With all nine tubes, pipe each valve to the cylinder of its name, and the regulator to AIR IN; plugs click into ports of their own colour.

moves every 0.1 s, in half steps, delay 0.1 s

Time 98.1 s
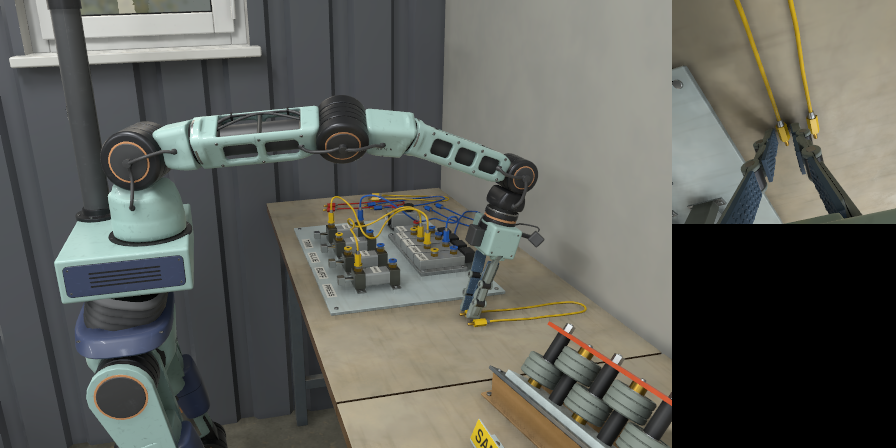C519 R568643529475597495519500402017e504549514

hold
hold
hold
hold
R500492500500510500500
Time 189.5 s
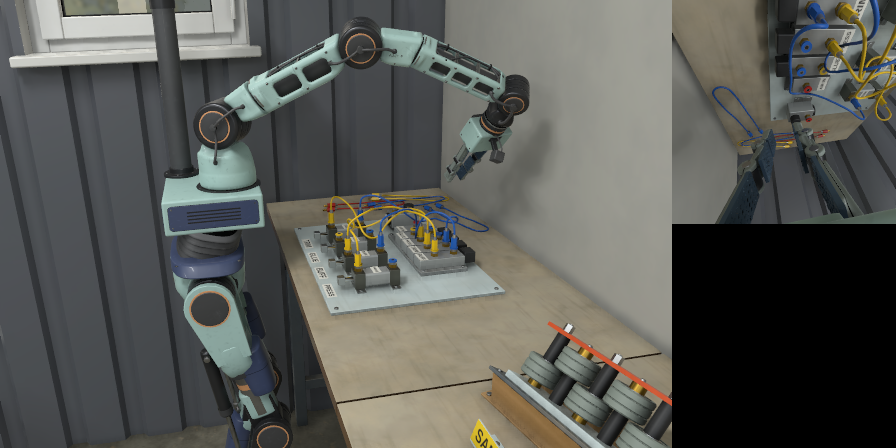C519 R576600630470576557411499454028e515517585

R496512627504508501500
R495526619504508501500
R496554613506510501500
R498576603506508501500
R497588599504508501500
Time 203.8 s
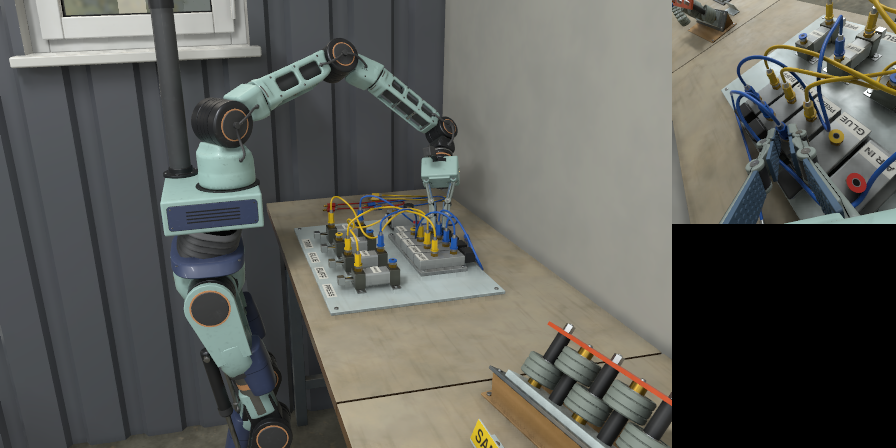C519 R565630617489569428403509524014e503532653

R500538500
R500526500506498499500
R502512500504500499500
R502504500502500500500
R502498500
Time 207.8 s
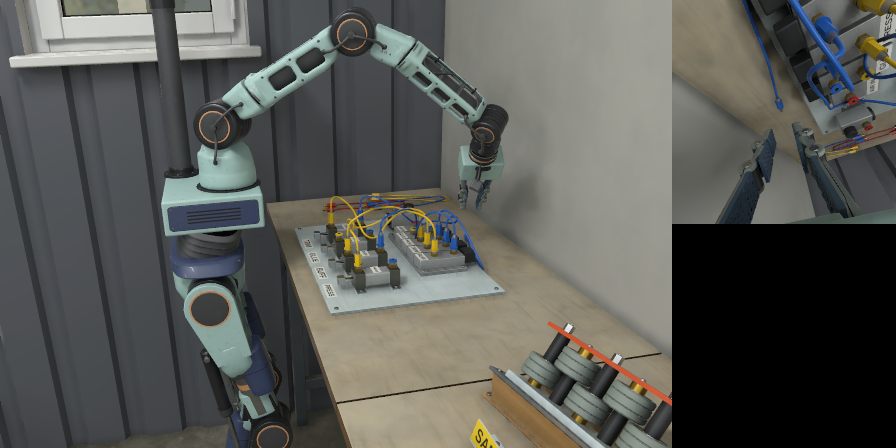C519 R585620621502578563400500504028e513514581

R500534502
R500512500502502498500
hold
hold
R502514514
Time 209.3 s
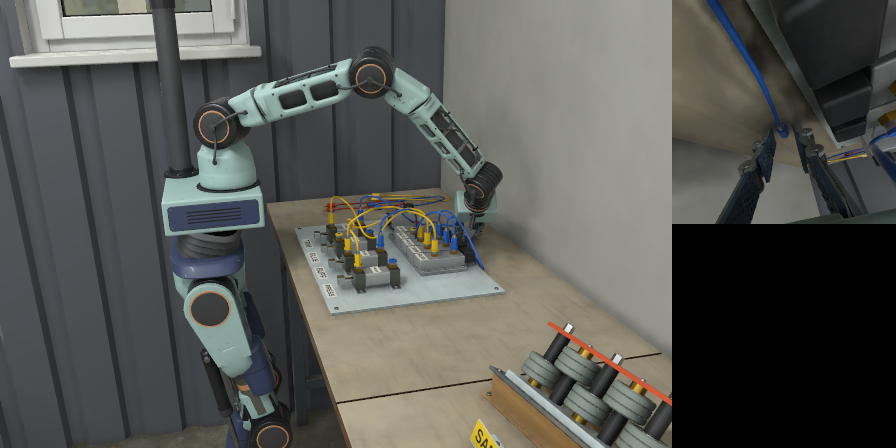C519 R587643634504571570400500506028e521532580

R500500500500500502472
R500500500
hold
hold
hold
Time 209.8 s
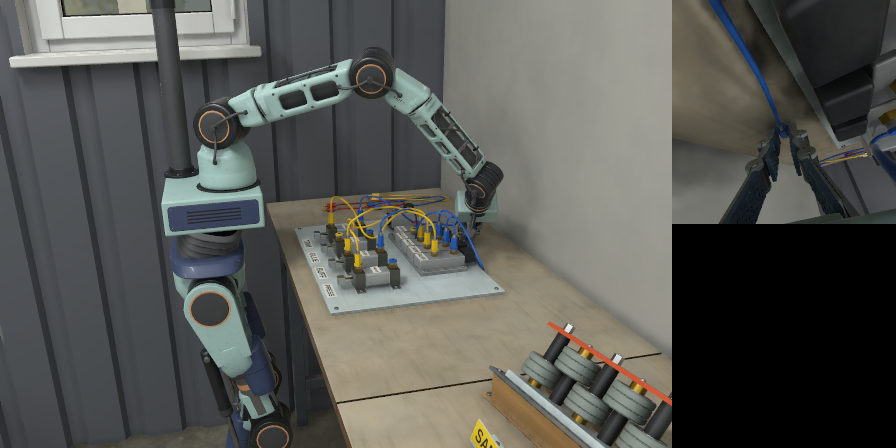C519 R587643634504571570400499506015e521532580

hold
hold
hold
R498480498498500500500
R496454497494504499500
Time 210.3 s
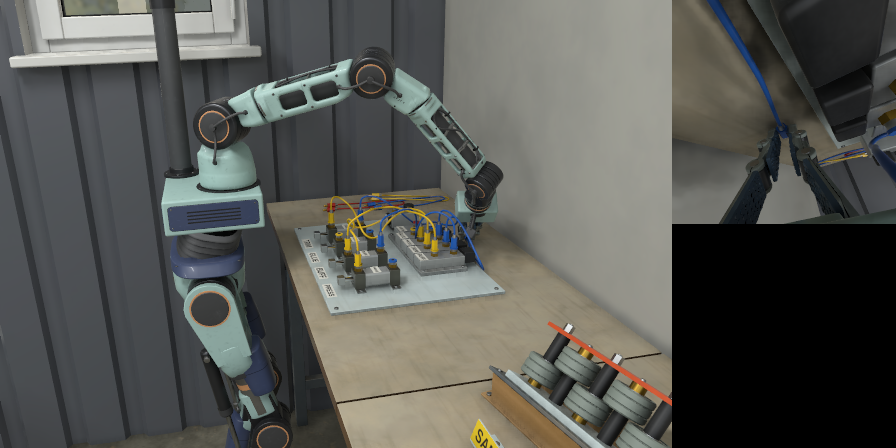C519 R587643634504571570400499506014e521532580

R491422493486510500500
R482402487479516503500
R472390475473522506500
R461392465468526509500
R451398454464528511500
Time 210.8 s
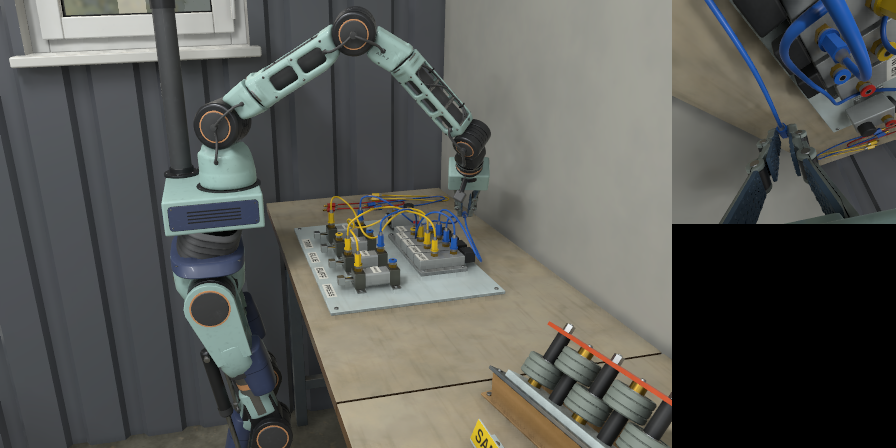C519 R583622631511581558402500518014e510508587

R446404445462530512500
R441408438461532516500
R442412434463532518500
R442412432464532521500
R442418432464532525500
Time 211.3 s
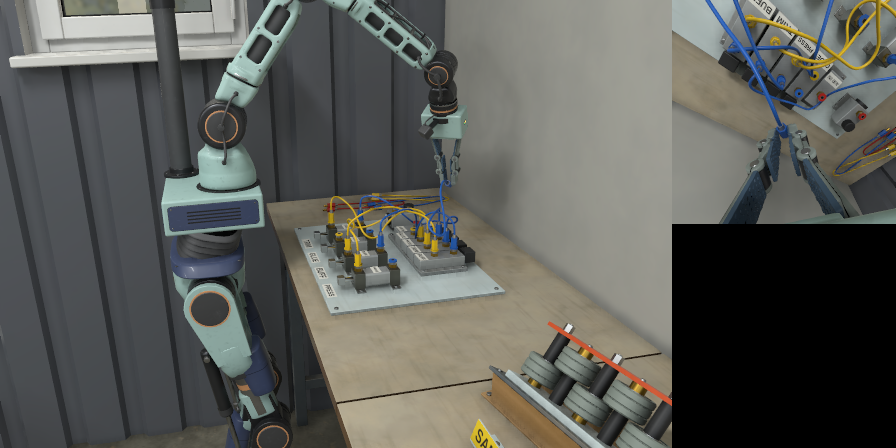C519 R568597616514596525411501545014e485483603

R444424430463534527500
R442434428465534529500
R439448422465536531500
R440468416466538535500
R442500416470538538500
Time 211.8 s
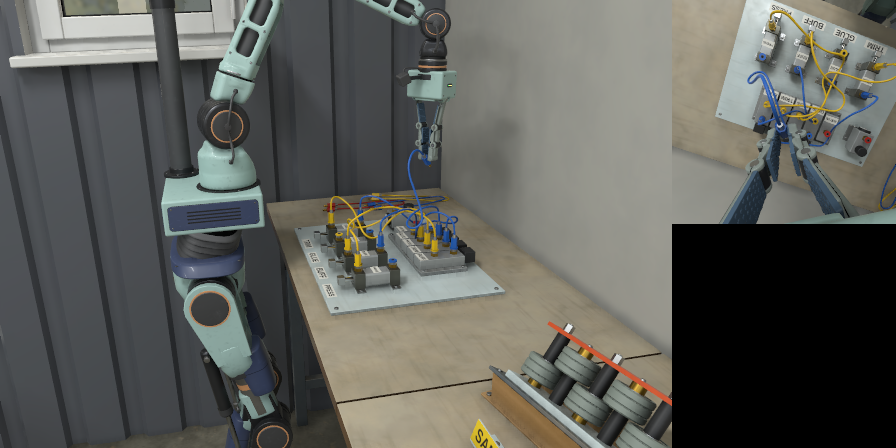C519 R552578597494600493429500571014e475478608

R448530421472536538500
R455562428476534539500e584554507
R465588440480532535500e597570503
R473606451483530534500e605588500
R480612460485528532500
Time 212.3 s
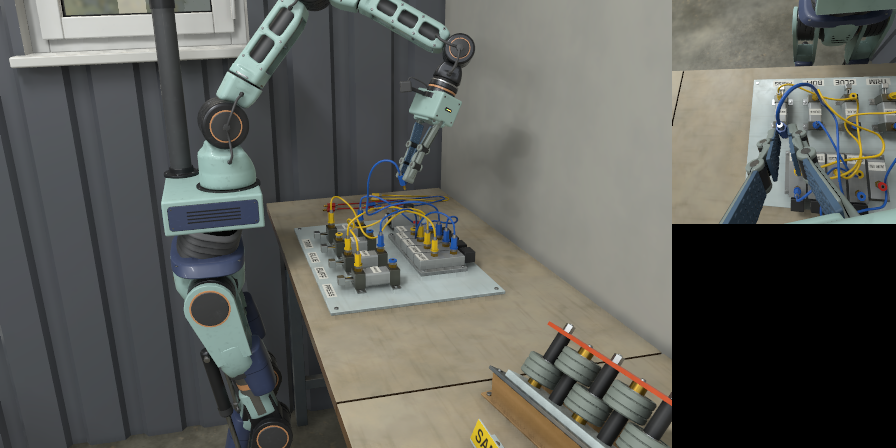C519 R539588577456588479457500590014e493490610

R483614467489526531500
R487606470492522525500
R491582480496516515500
R496556489497508508500
R498528498
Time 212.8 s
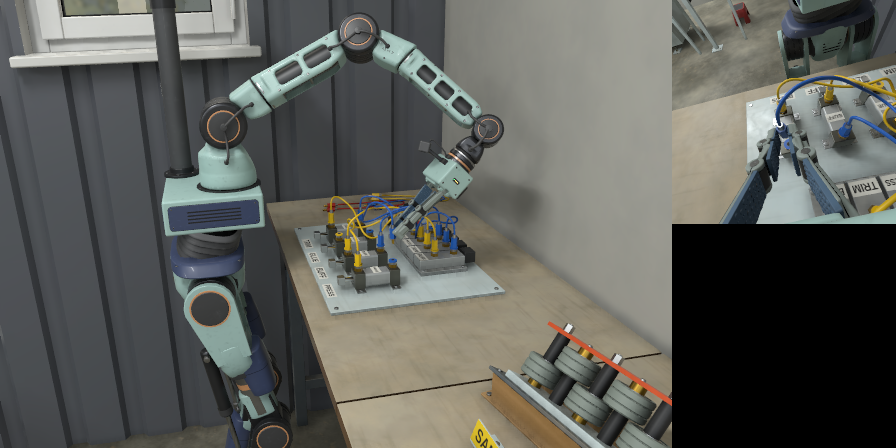C519 R535616568431571484478500598014e516518607

R500510500500500500500
R500500500
hold
hold
R500510500498500500500
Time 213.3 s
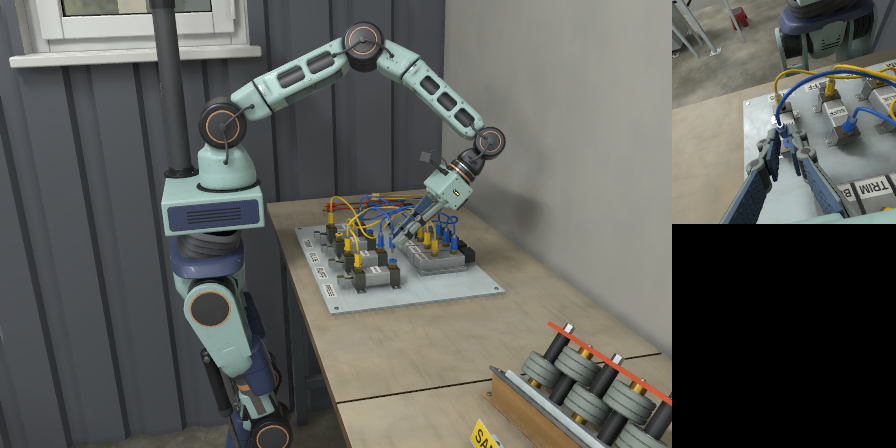C519 R535620568430570485479501598014e518521607

R502518500
R502520500498500502500
R500516500
R500516500
R500516500500500498500
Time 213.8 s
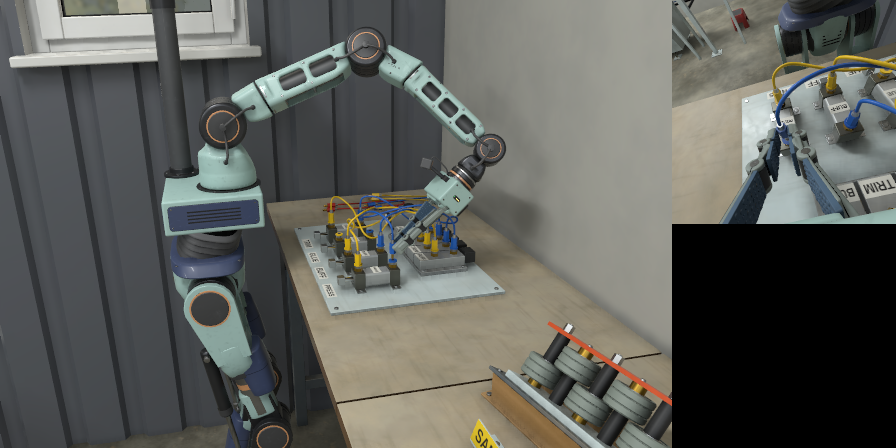C519 R535624568430569484479502598014e519524607

R500518500
R498520498501500496500
R500526498
R500530498501500494500
R500536500501500492500
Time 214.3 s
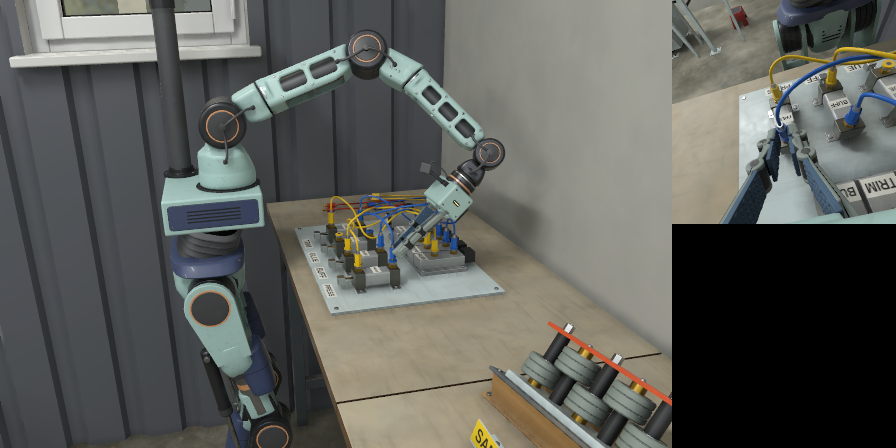C519 R535626568430570484479502598014e520526607

R500540500
hold
R500530498
R500520498
R500510498501500496500
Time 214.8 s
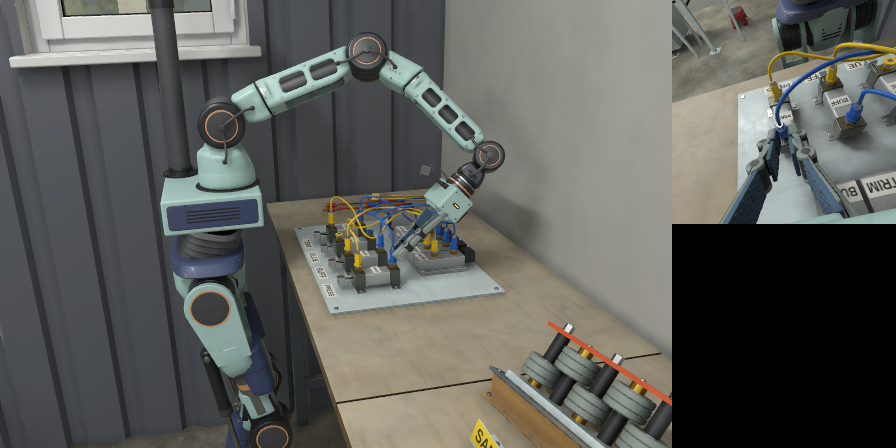C519 R535628568430570484479502598014e521527607

R500502500500500498500
R500498500500498500500
R500496500
hold
hold
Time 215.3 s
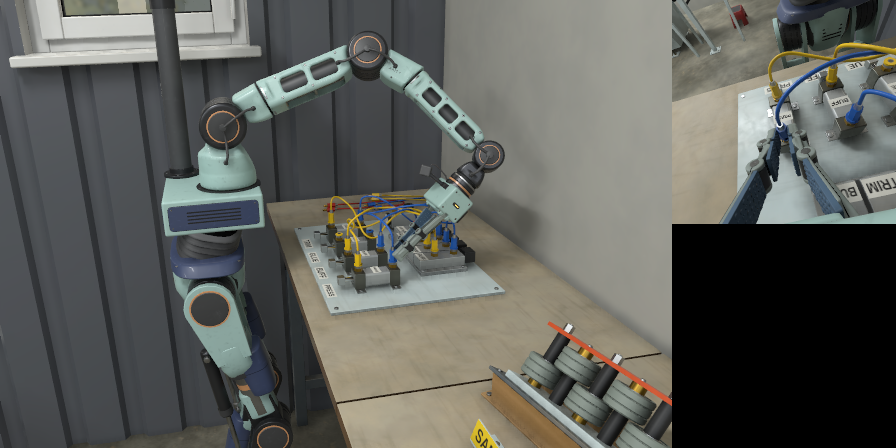C519 R535628568431570484479502598014e520526607

R500498498500500502515
R500500498
hold
R502500502
R517484505
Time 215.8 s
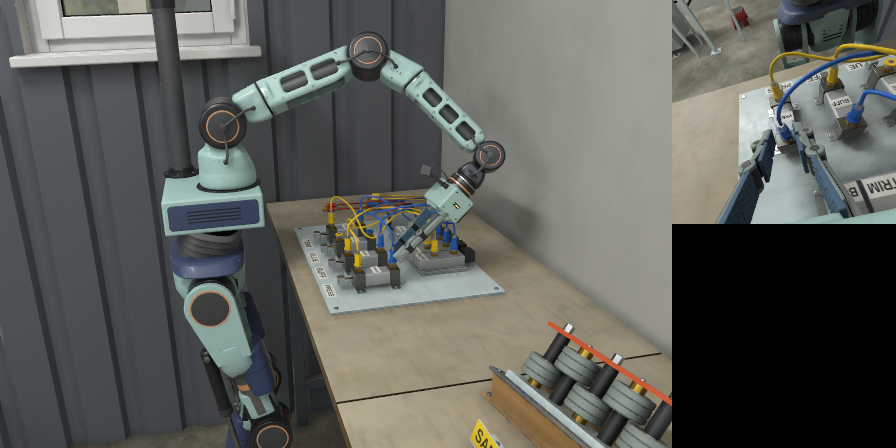C519 R536627568430570484479502598029e520526607

R537464510
R551446512
R557432513
R545412509
R529392507
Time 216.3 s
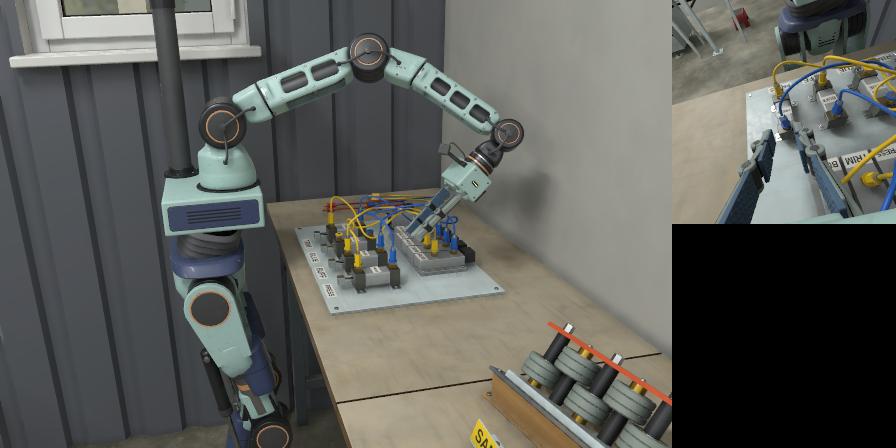C519 R547614570430570483479502598029e521527606

R514378504
R504374503
R500388500e478456488
R500410500
R500448498
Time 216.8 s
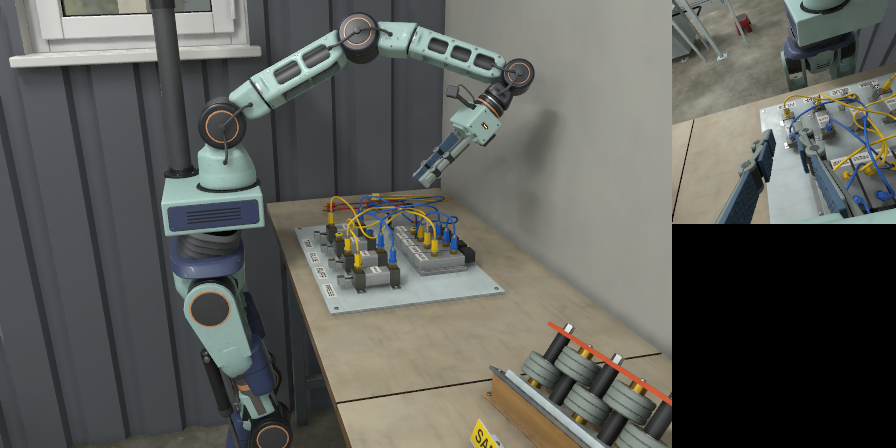C519 R549583571431570483479502598029e516516604

hold
hold
hold
hold
hold
B500502500
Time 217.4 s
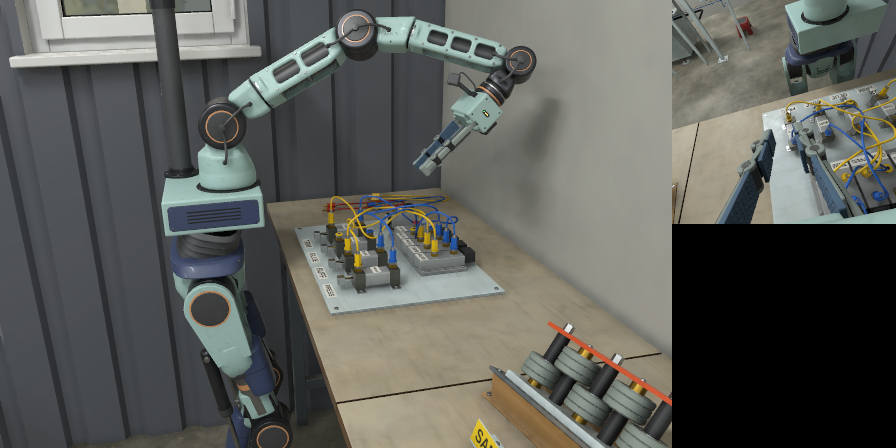C519 R549579571430570483479502598029e515515604

B500509500
B501517501
B501522501
B501521501
B500514500
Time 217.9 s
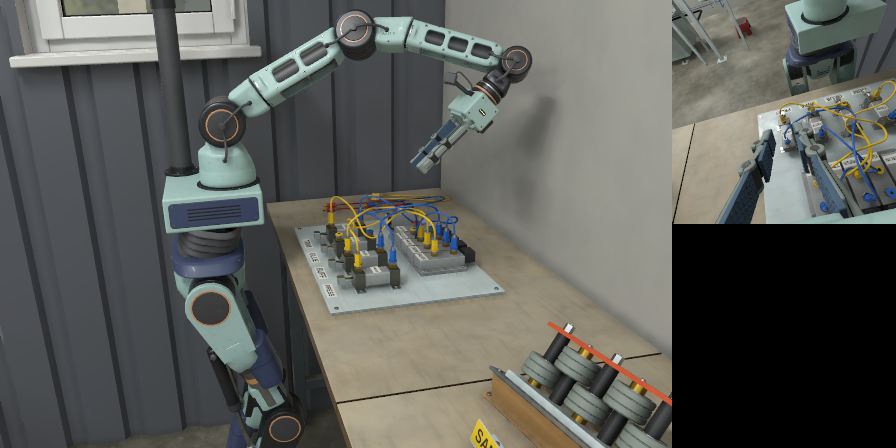C519 R548579577430569483479502598029e514515610

hold
hold
hold
hold
hold
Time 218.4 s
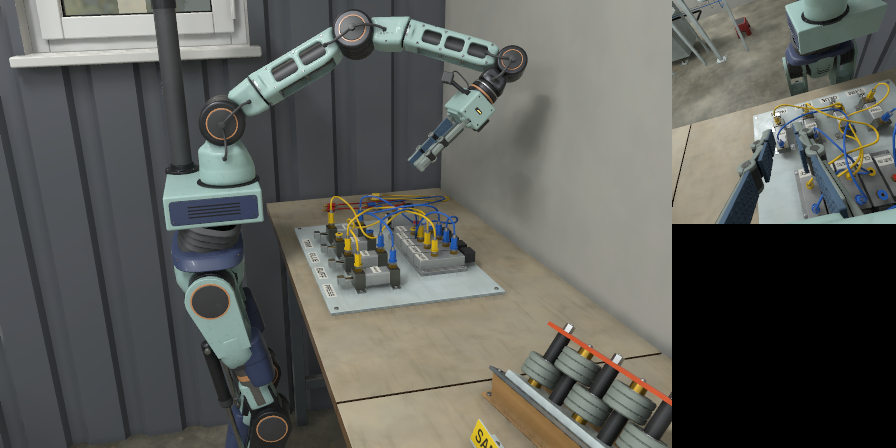C519 R548579580430569483478502598029e513515613

hold
R499484522501486494500
R496468548504472486500
R493470582507458479500
R492486602512446476500
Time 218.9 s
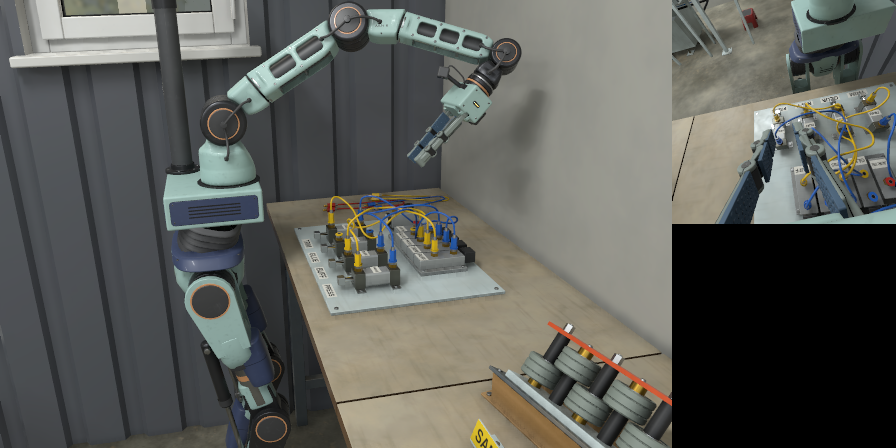C519 R547576585435573478469502595029e508508618

R492506616516440476500
R489520618518440477500
R491530618522438479500
R491534620526438480500
R491536618527438484500
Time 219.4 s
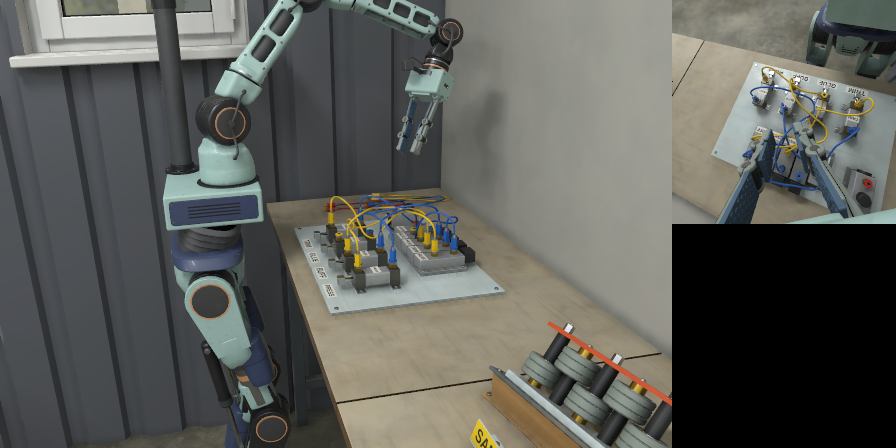C519 R545578615470588464424501565029e484487631

R491536618529438486500
R494538616530440491500
R494538616532440493500
R494540612533440497500
R496540613532438501500
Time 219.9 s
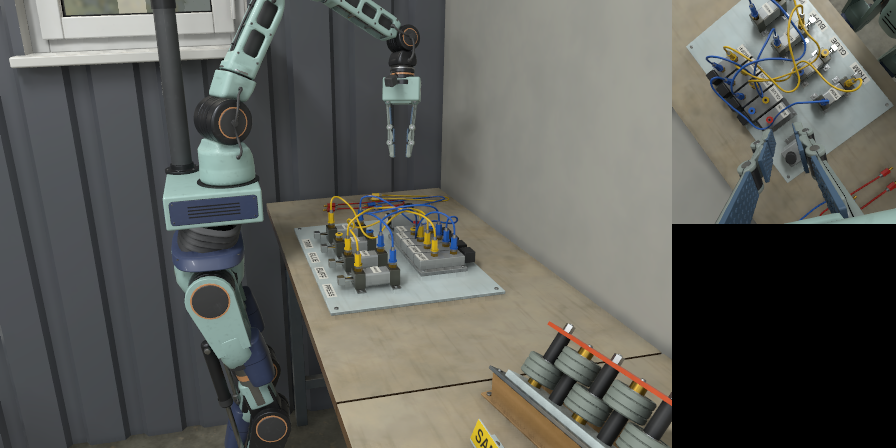C519 R542588647498598479401501513029e471481632

R498540613532438505500
R500542615531440507500
R500544613531440511500e561536502
R500546613530440515500e576550506
R504546612527440519500
